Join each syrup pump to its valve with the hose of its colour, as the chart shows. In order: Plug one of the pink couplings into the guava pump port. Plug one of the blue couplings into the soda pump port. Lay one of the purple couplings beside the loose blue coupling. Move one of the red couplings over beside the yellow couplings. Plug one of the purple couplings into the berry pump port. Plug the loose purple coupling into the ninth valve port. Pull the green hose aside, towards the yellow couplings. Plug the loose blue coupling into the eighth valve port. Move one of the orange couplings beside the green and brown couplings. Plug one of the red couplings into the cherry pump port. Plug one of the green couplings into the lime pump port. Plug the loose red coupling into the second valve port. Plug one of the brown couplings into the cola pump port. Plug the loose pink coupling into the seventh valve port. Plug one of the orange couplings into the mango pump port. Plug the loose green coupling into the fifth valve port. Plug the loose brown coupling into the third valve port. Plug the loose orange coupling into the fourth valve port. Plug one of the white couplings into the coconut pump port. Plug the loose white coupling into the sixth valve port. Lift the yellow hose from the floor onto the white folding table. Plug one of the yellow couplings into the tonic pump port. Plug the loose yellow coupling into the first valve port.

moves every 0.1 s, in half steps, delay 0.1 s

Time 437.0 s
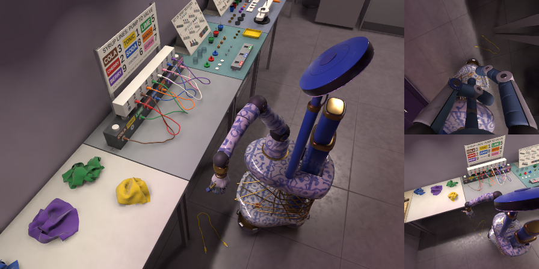C548 R523840451503600491471509595026t500528602i515509647m485509647e567748518

R501542501e500544500
R501544501e500544500
R500544500e500544500
R500542500e500544500
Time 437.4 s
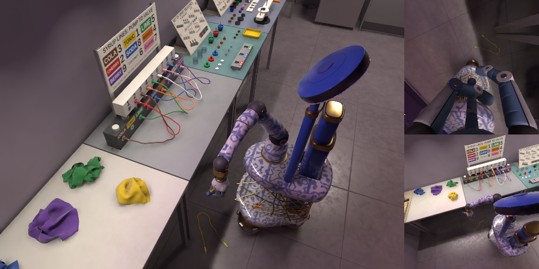C548 R523851451503600491471509595026t500528602i515509647m485509647e567760518

R500544500e500544500
R500542500e500542500
R500542500e500542500
R500540500e500542500
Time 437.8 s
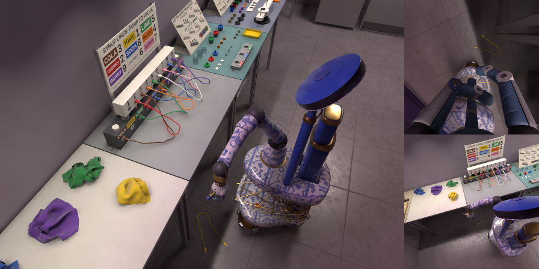C548 R523860451503600491471509595026t500528602i515509647m485509647e567769518

R500540500e500542500
R500542500e500542500
R500542500e500542500
R500544500e500542500
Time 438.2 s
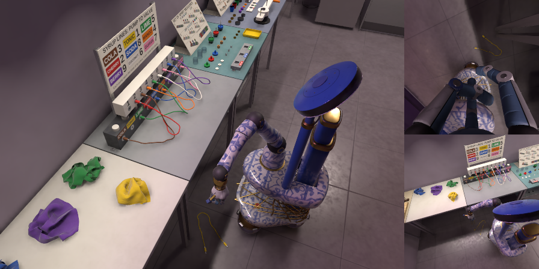C548 R523867451503600491471509595026t500528602i515509647m485509647e567776518

R500540500e500542500
R501540501e500542500
R500542500e500542500
R500542500e500542500
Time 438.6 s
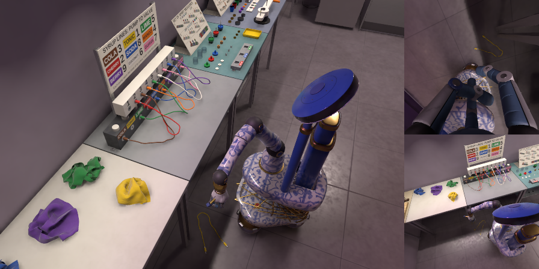C548 R523877451503600491471509595026t500528602i515509647m485509647e567787518

R500540500e500542500
R500538500e501542501
R500542500e500544500
R500544500e500544500
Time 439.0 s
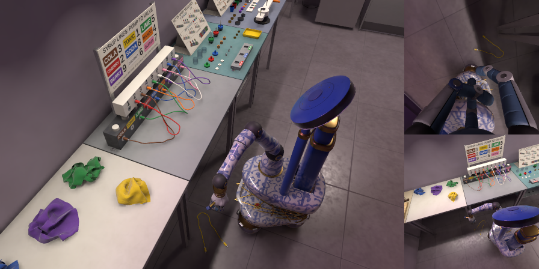C548 R523885451503600491471509595026t500528602i515509647m485509647e567793518

R500542500e500542500
R500542500e500542500
R501542501e500542500
R501540501e501542501
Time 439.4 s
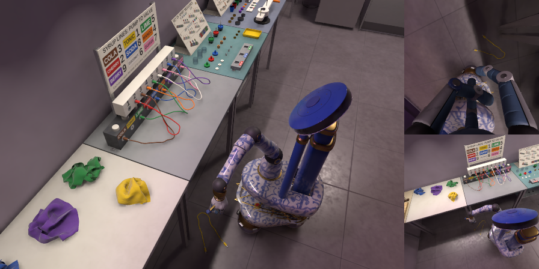C548 R523895451503600491471509595026t500528602i515509647m485509647e567805518

R500534500e501542501
R500528500e504538501
R500522500e503528500
R500516500e500516500
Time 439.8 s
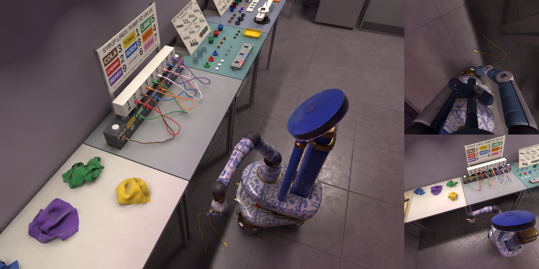C548 R523901451503600491471509595026t500528602i515509647m485509647e567812518

Re497508500
hold
hold
hold
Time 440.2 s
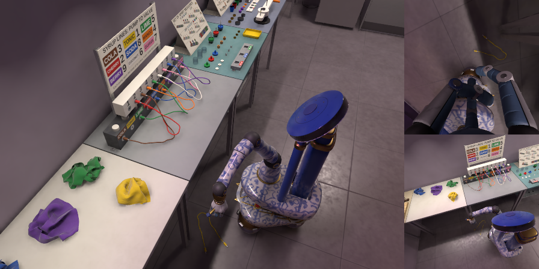C548 R523902451503600491471509595026t500528602i515509647m485509647e567813518

R502518504500496500500
R503536508500492500500
R506564517500486500500
R508590524500478500500
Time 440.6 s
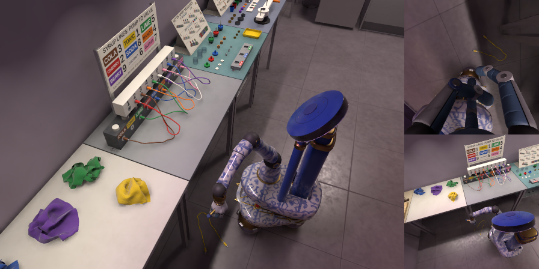C548 R523907452503600492467509594026t500528602i515509647m485509647e566814518

R508616529499472499500
R510630534497468500500
R511638535499468501500
R511638535499466501500e442556489
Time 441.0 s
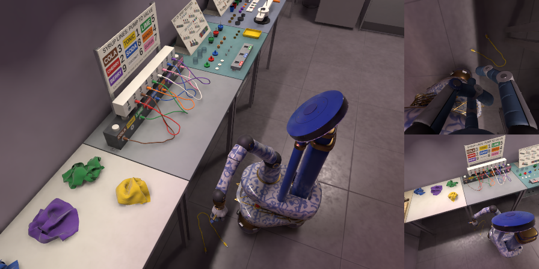C548 R525936459505600492446510584026t500528602i515509647m485509647e556822517

R511640535499466499500e437566488
R511638538499468499500e441572484
R510638536499468501500e447578481
R508638538499466501500
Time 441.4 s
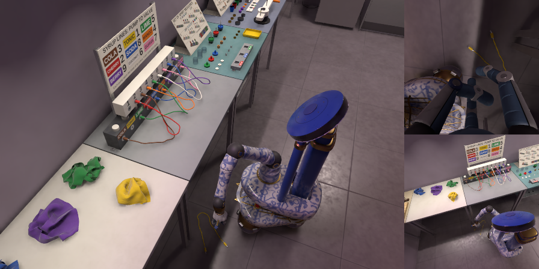C548 R527962466508599493430510570026t500528602i515509647m485509647e546833515

R504636545499464501500
R499634551499462501500
R494632557499462501500
R490630564499460501500
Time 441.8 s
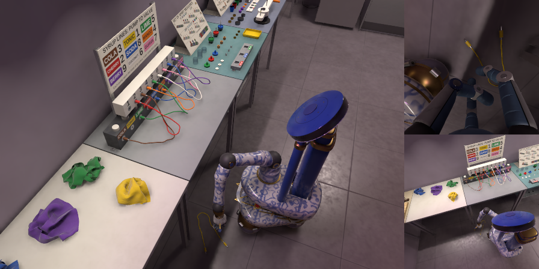C548 R528994477510599495412511546026t500528602i515509647m485509647e534858512

R485624566500460503500
R483618569500462503500e474604528
R477600572500466503500
R470578573499472501500
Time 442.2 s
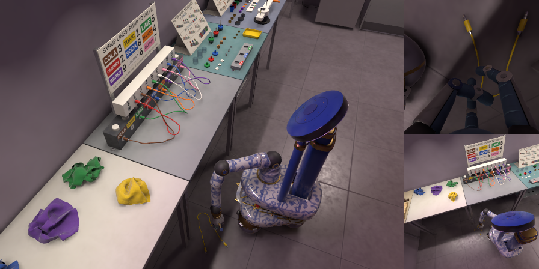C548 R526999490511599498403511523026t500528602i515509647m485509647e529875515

R462554576499478501500
R455536581500482503500
R452520581501486501500
R449514584501488501500
